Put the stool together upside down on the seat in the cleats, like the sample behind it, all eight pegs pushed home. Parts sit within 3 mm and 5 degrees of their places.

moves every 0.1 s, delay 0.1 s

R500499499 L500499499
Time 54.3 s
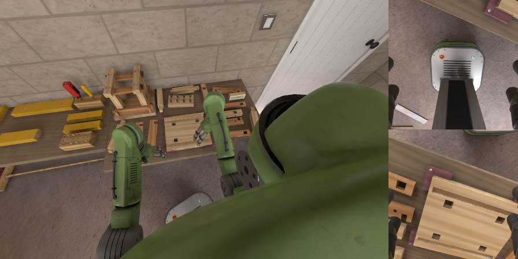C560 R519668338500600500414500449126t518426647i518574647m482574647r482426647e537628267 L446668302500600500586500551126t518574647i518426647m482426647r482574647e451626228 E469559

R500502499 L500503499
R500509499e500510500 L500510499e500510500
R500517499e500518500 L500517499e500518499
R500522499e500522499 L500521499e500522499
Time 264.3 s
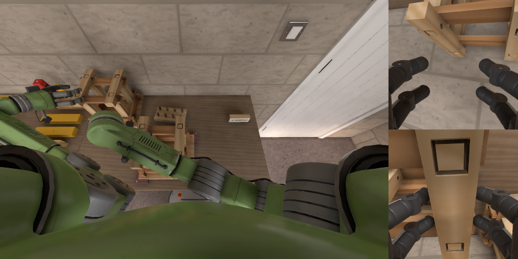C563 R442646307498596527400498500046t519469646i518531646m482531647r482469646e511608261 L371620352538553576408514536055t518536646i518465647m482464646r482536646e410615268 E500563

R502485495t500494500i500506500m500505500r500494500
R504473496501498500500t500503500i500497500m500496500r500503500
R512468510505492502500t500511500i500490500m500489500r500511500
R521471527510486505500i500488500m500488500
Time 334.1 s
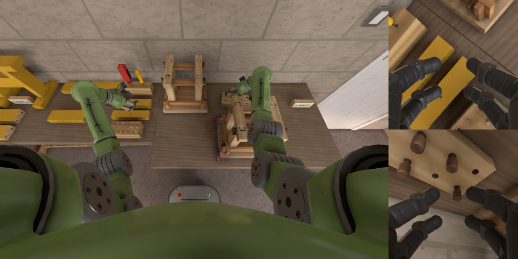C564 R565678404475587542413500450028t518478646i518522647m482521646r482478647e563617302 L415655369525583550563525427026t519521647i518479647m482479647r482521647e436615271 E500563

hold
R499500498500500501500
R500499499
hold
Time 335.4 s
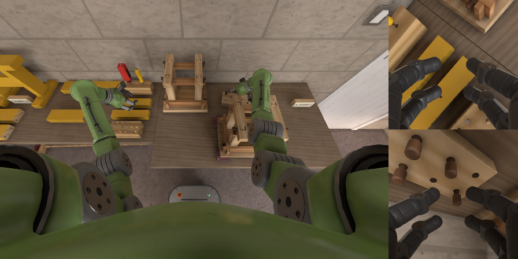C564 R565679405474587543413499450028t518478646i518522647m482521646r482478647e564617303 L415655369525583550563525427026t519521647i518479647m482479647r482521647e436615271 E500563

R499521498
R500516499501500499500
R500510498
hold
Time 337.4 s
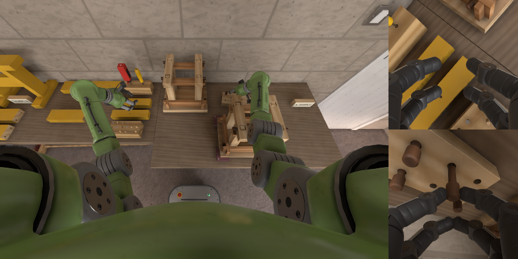C564 R565680404476587543413501450010t518487646i518513646m482505643r482494643e563617302 L415655369525583550563525427026t519521647i518479647m482479647r482521647e436615271 E500563

R500481499
Rt500513495i500481492m500492496
R500499499
hold
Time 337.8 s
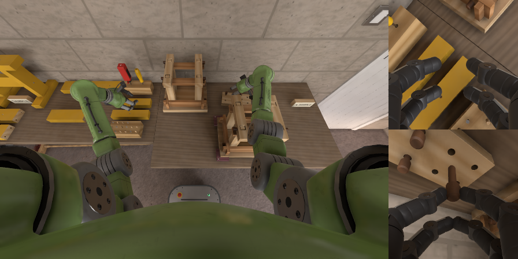C564 R565674404476587543413501450010t518487646i518513646m482505643r482494643e563616302 L415655369525583550563525427026t519521647i518479647m482479647r482521647e436614271 E500563

R500497499t500512495i500482493m500493497r500508497
R497485496499499498500i500483493m500494497r500507497
R493470494499499496500t500511495i500484493r500506497
R486458490498498491500m500495498r500505498
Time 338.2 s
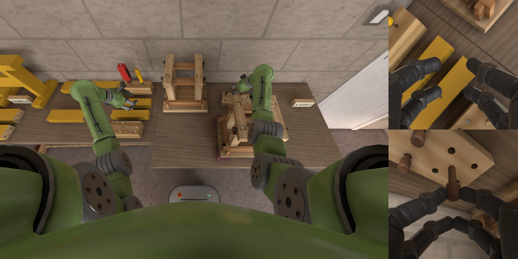C564 R564670404477588542414502449010t518487647i518514647m482505643r482494643e562616301 L415655369525583550563525427026t519521647i518479647m482479647r482521647e436614271 E500563

R479454484496496485500t500510496i500485494m500496498
R472448481494495482500
R470445480493495480500r500505498
R470443480493495479500
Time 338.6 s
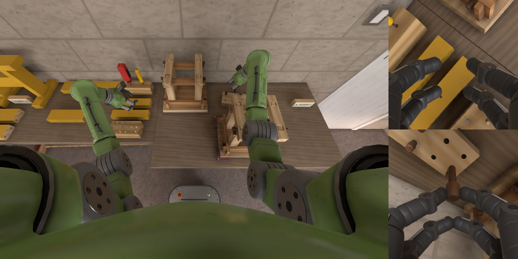C564 R555650397494593537419517444010t518487647i518514647m482506643r482493643e552611300 L415655369525583550563525427026t519521647i518479647m482479647r482521647e436614271 E500563

R469444479493495479500
R469447477493494477500
R468451474492494475500i500486494r500504498
R469465470491493473500
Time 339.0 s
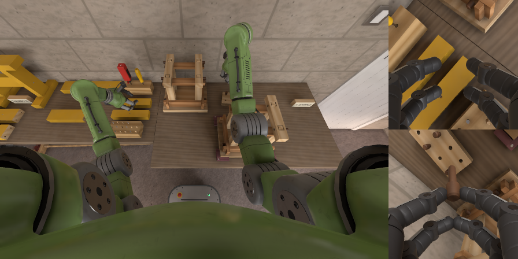C564 R543628388522593529432536436010t518487647i518514647m482506643r482493643e539601301 L416655369525583550563525427026t519521647i518479647m482479647r482521647e436614271 E500563

R472482468491493471500
R477503466491493470500
R481519465491493471500
R485535463491493471500
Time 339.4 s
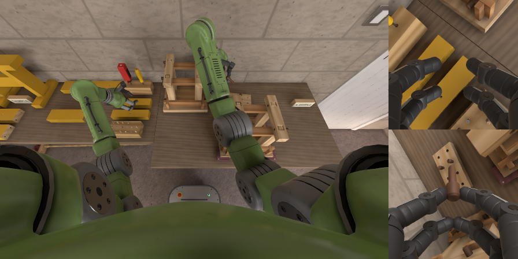C564 R534623375555580522457550425010t518487647i518514647m482506643r482493643e527604294 L416655369525583550563525427026t519521647i518479647m482479647r482521647e437615271 E500563

R488544463491493471500
R491547465492493472500
R494543469493494475500
R503532476495496482500
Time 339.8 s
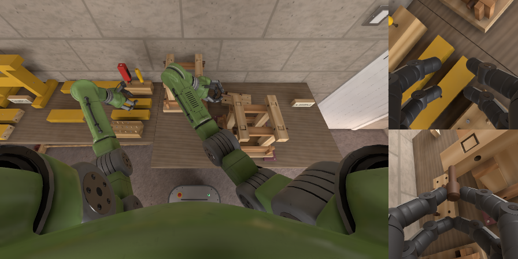C564 R529640361581554522487553416010t518487647i518514647m482506643r482493643e522617283 L416655369525583550563525427026t519521647i518479647m482479647r482521647e437614271 E500563

R511521484496498489500
R511510492498499495500
hold
hold
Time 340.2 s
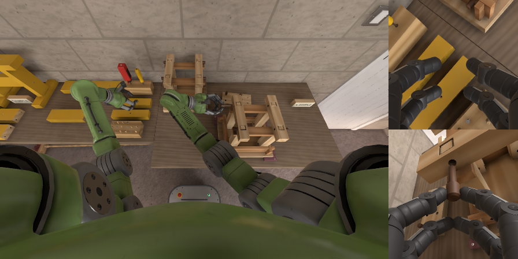C564 R532647355588543522497550414010t518487647i518514647m482506643r482493643e523621280 L416655369525583550563525427026t519521647i518479647m482479647r482521647e437614271 E500563

hold
hold
R503500499
R506500499
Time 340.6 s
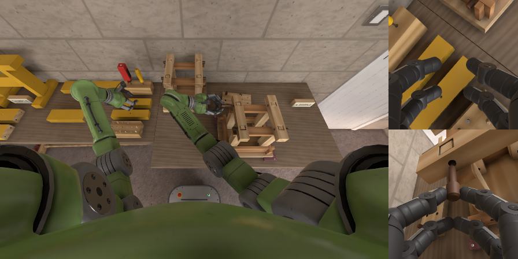C564 R532647355588543522497550413010t518487647i518514647m482506643r482493643e524621280 L416655369525583550563525427026t519521647i518479647m482479647r482521647e437614271 E500563

R507500499
R506500499500500500500
R505499499
R504499499
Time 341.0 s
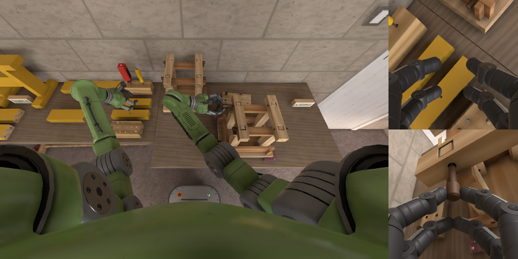C564 R534648356588543522497550413010t518487647i518514647m482506643r482493643e525621279 L416655369525583550563525427026t519521647i518479647m482479647r482521647e437614271 E500563

R504499499
R505500498
R506500498
R506500499
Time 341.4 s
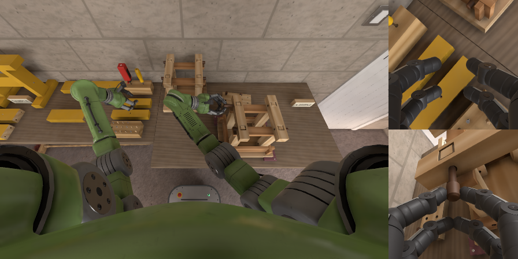C564 R536647355588543522497550413010t518487647i518514647m482506643r482493643e526622279 L416655369525583550563525427026t519521647i518479647m482479647r482521647e437614271 E500563

R506499499
R506499499
R507499499
R507499499
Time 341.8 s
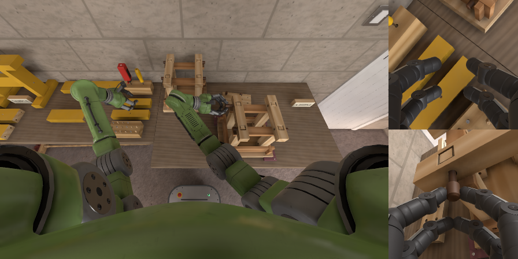C564 R538647356588543522497550413010t518487647i518514647m482506643r482493643e527623278 L416655369525583550563525427026t519521647i518479647m482479647r482521647e437614271 E500563

R507500499
R507500499
R506499499
R506499499
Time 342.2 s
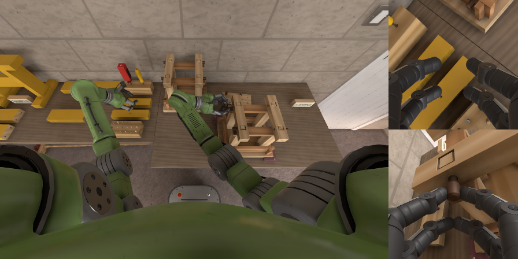C564 R540647356588543522497550413010t518487647i518514647m482506643r482493643e528623277 L416655369525583550563525427026t519521647i518479647m482479647r482521647e437614271 E500563

R507499499
R507499498
R505500498
R503500499
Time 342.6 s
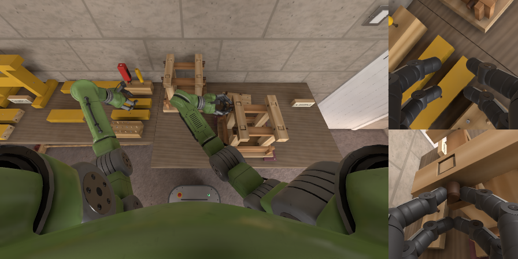C564 R542647355588543522497550413010t518487647i518514647m482506643r482493643e529624277 L416655369525583550563525427026t519521647i518479647m482479647r482521647e437614271 E500563

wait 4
R502499499
hold
hold
hold
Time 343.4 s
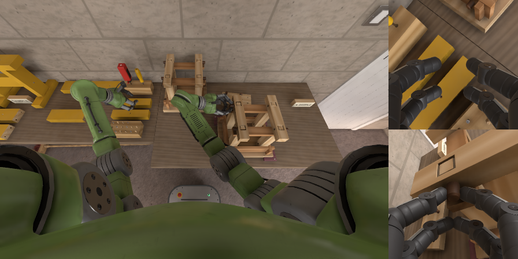C564 R543647356588543522497550413010t518487647i518514647m482506643r482493643e530624277 L416655369525583550563525427026t519521647i518479647m482479647r482521647e437614271 E500563

hold
Rt500505498i500493498m500498499r500502499
Rt500499500i500500501m500501500r500499500
R502500499i500501500
Rt500498500i500501500m500502500r500498500
Rt500498500i500502499m500502500r500498500
Rt500497500i500503499m500503500r500497500
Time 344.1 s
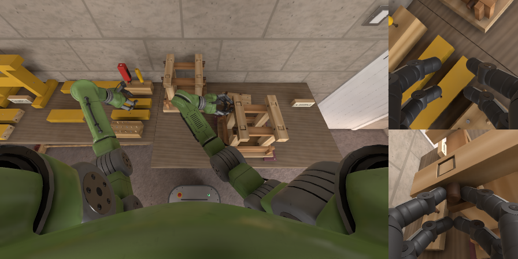C564 R543647356588543522497550413014t518485647i518515647m482508643r482491644e530624277 L416655369525583550563525427026t519521647i518479647m482479647r482521647e437614271 E500563

R501499499t500491500i500509500m500511502r500490502
Rt500490500i500510500m500512503r500489503
Rt500491499i500510500m500511502r500490502
Ri500509500m500506501r500494501
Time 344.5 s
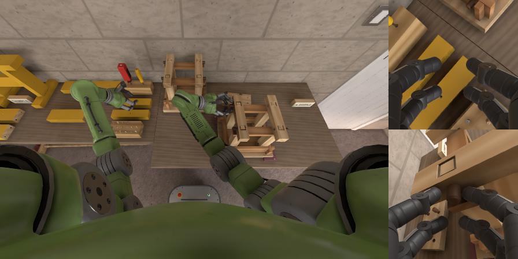C564 R543647356588543522497550413027t518477647i518520646m482518645r482482646e530624277 L416655369525583550563525427026t519521647i518479647m482479647r482521647e437615271 E500563

Rt500497500i500509501m500504501
Rt500502501
Rt500503501i500508502
Rt500504500i500508502r500499500
Ri500508502
Rt500503499
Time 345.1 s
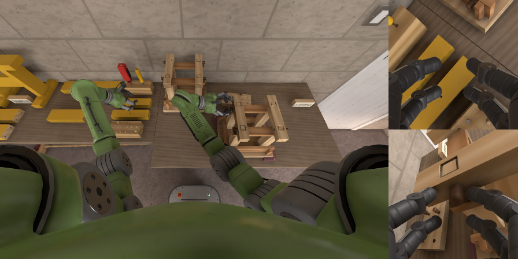C564 R543647356588543522498550413031t518476647i518523646m482523647r482477646e530624277 L416655369525583550563525427026t519521647i518479647m482479647r482521647e437615271 E500563

R499497496i500508502 L505499499501502502500r500501500
R496490492t500502500 L511500500502505504500
R487483490t500500501i500503501 L518501500504508506500
R475479490i500495500 L523502500505511508500
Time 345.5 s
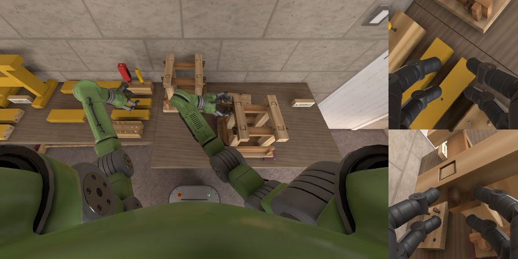C564 R540643353588543522497550413036t518478646i518530647m482523647r482477646e529623276 L419655370524583551557530423026t519521647i518479647m482479647r482522647e438616270 E500563

R471473491t500499500i500494499 L527503500506513510500
R477464493i500495499e487470505 L530503501507515511500
R489459494 L534504501508516512500e513511489
R515462495 L539505501509519514500
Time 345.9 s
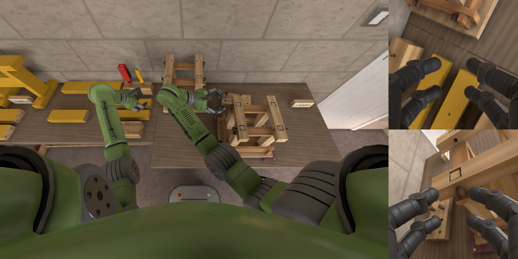C564 R531632351588543522497550414031t518477647i518524647m482523647r482477646e524615277 L432659371522581554534545418026t519521647i518479647m482479647r482522647e444621265 E500563

R541472497i500499500 L544507500510521516500
R557482500 L546504501511522517500
R562492502 L546505502510522516500
R562496503 L545506502510522516500
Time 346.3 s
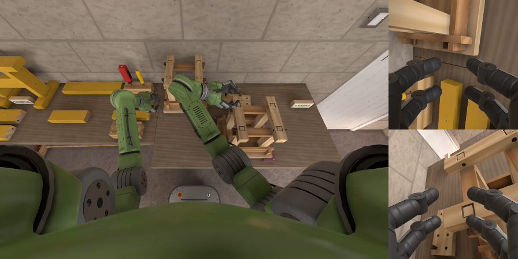C563 R551624351587544522497550413030t518477647i518523646m482523647r482477646e533618273 L449662372520579558495560420026t519521647i518479647m482479647r482522647e449627260 E500563

R560497503 L543506502510522516500
R559496502 L543506501511522516500
R557494501 L544506501511522516500
R549491500 L544506501510522516500
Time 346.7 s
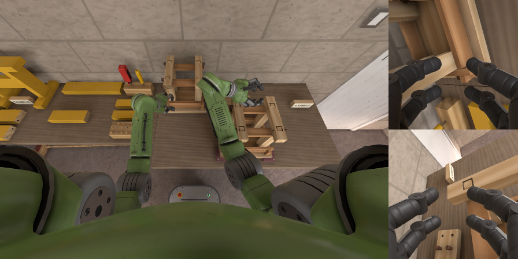C564 R575622352588543521497550413030t518477647i518523646m482523647r482477646e542620269 L468665373522574563457565438026t519521647i518479647m482479647r482522647e452630257 E500563

R537491500 L544505502510522516500
R520494500 L544505502511522516500
L544506502511522516500
L543506502510522516500
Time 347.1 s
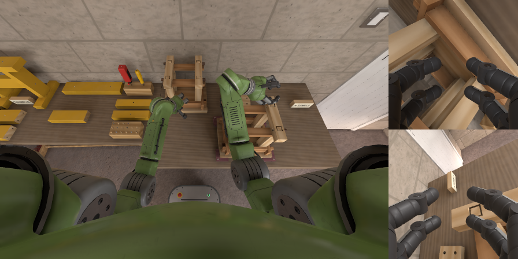C563 R585619353588543522497550413030t518477647i518523646m482523647r482477646e545620269 L486667374525570567426558466026t519521647i518479647m482479647r482522647e454632258 E500563

L542505502510522516500
L543506501510522517500
L543506501511522517500
L543505501511522516500
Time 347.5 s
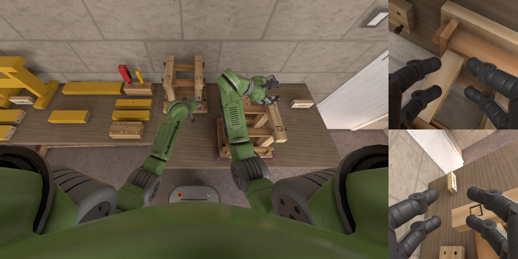C563 R585619353588543522497550413030t518477647i518523646m482523647r482477646e545620268 L505670376529567568408539501026t519521647i518479647m482479647r482522647e458633261 E500563

L543505502510522516500
L542505502509521515500
L539505501509520514500e514502514
L532504500508517512500
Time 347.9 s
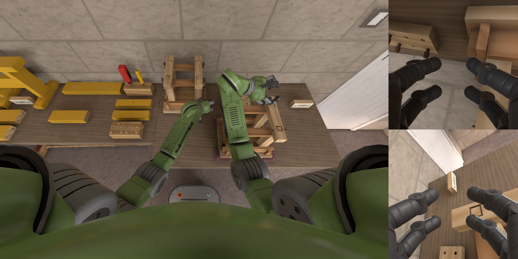C563 R585619353588543522497550413030t518477647i518523646m482523647r482477646e545620268 L523672377535565567407516533026t519521647i518479647m482479647r482522647e463633267 E500563

R500499499 L525503500506514510500
L520501501505510508500
L514501500504508506500
L507500499
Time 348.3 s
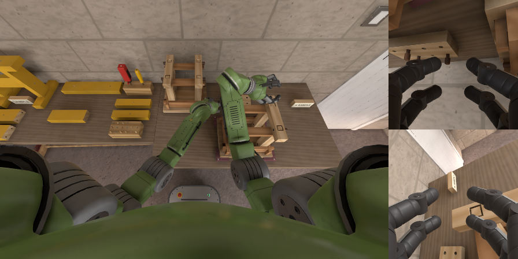C564 R585618353588543522497550413030t518477647i518523646m482523647r482477646e545620269 L532672377538564566413501549026t519521647i518479647m482479647r482522647e467632270 E500563

hold
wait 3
R499499499
R498499499 L498499500
hold
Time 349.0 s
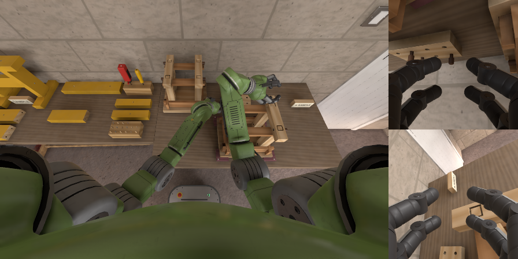C564 R585618353588543522497550413030t518477647i518523646m482523647r482477646e545620269 L532672377538564566413500550026t519521647i518479647m482479647r482522647e467632270 E500563

hold
hold
B502499500
B510494500
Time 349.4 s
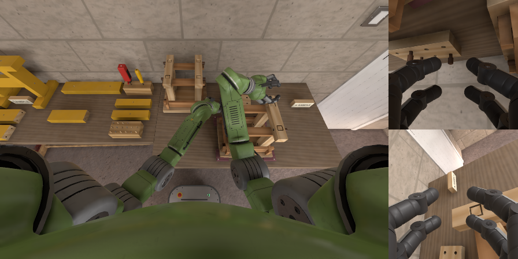C563 R585618353588543522497550413030t518477647i518523646m482523647r482477646e545620269 L532672378538564566413501550026t519521647i518479647m482479647r482522647e467632270 E500563

B522486500
B534479500
B542473500
B548470499
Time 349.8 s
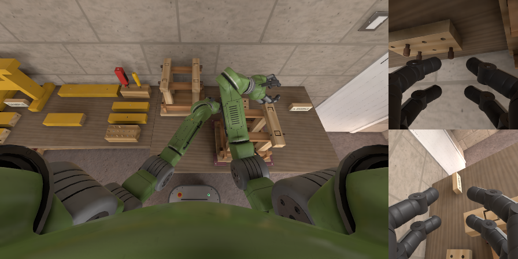C563 R585618354588543522497550414030t518477647i518523646m482523647r482477646e546620271 L533672379539564566413501550026t519521647i518479647m482479647r482522647e469632273 E500563

B550468499
B549470500
B543473500
B534478500
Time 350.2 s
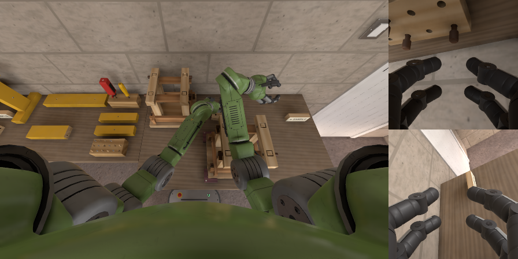C564 R585619352587543522497550413030t518477647i518523646m482523647r482477646e543620267 L531673377538565566413500550026t519521647i518479647m482479647r482522647e466631268 E500563

B523485500
B512493500
hold
hold
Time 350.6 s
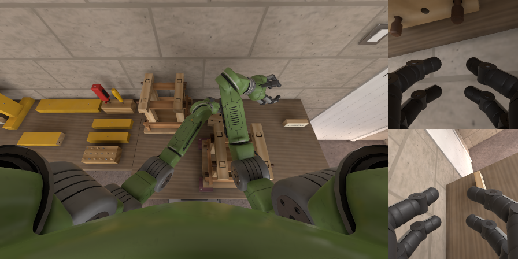C564 R584618351588543522497550413030t518477647i518523646m482523647r482477646e543620267 L531673376538565566413500550026t519521647i518479647m482479647r482522647e466632268 E500563

hold
hold
hold
hold
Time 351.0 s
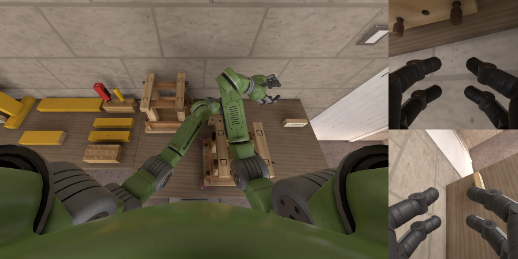C563 R585618353588543522497550413030t518477647i518523646m482523647r482477646e545620269 L532672378538564566413501550026t519521647i518479647m482479647r482522647e468632271 E500563

hold
hold
hold
hold
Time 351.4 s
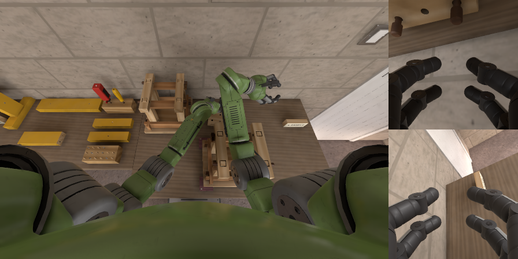C564 R585618352588543522497550413030t518477647i518523646m482523647r482477646e544620269 L532672377538564566413500550026t519521647i518479647m482479647r482522647e467632270 E500563

L499506500
L499513502
L499517502
L499516500
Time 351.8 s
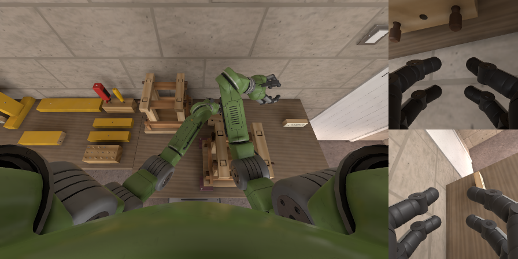C564 R585618353588543522497550413030t518477647i518523646m482523647r482477646e544620269 L532677378538564566413501550026t519521647i518479647m482479647r482522647e467632271 E500563

L499510499
hold
hold
hold
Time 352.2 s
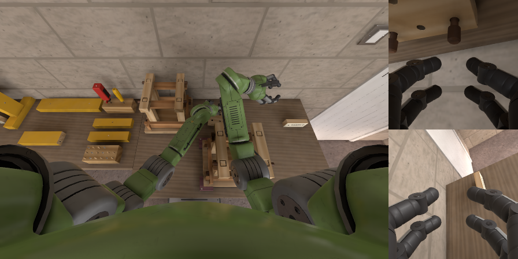C563 R585618353588543522497550413030t518477647i518523646m482523647r482477646e545620269 L532680378538564566413500550026t519521647i518479647m482479647r482522647e468633271 E500563

L500509499500500501500
L500519500
L500521499
L499516499t499497500i500503500m500503500r500497500
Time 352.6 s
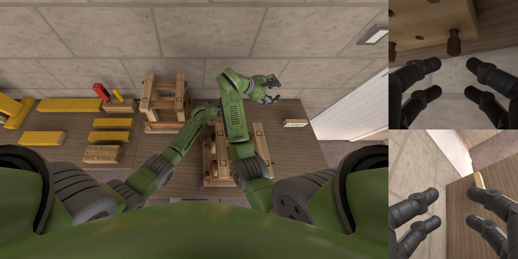C564 R585618353588543522497550413030t518477647i518523646m482523647r482477646e544620269 L532686378538565566413500550026t519521647i518479647m482479647r482522647e468633272 E500563

L499509498t499494500i500506500m500505500r500495500
Lm500505500r500495500
Lt500494500i500506500m500505500r500495500
Lt500495500i500505500m500505500r500495500
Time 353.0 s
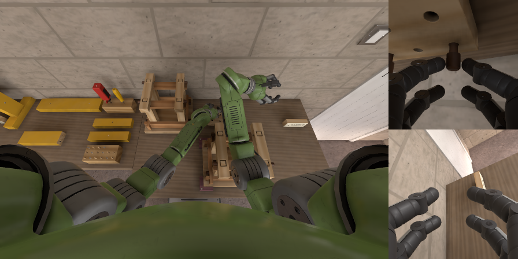C564 R585618353588543522497550413030t518477647i518523646m482523647r482477646e545620269 L532688378538565566413500550015t518515647i518484647m482484647r482517647e468633272 E500563

Lt500499499i500502499m500501499r500498499
Lt500495497i500509496m500507497r500492497
Lt500490495i500516493m500513494r500486494
L500498499t500486494i500519491m500517492r500483492
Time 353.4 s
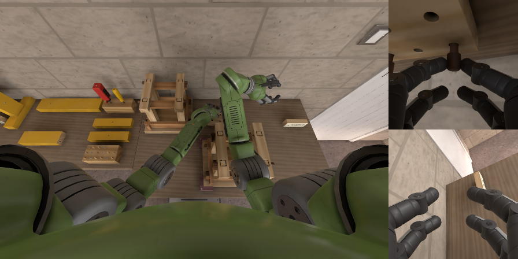C564 R585618353588543522497550413030t518477647i518523646m482523647r482477646e544620269 L532688378538565566413500550011t518514646i518487646m482491644r482508644e468633272 E500563

L500492499m500512494r500488494
L500485499i500519492m500510496
L500479499m500510496
L500475499
